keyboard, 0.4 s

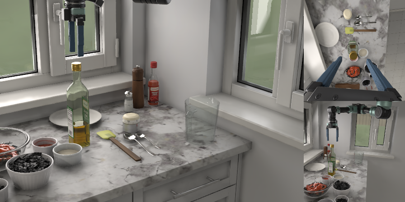R -238 376 1574, -1 100 -6, 43 -5 -90, 78. Camera 710, 0 33 94, 100 -1 0

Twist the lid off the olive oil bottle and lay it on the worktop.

> f3 s1 i3 e7
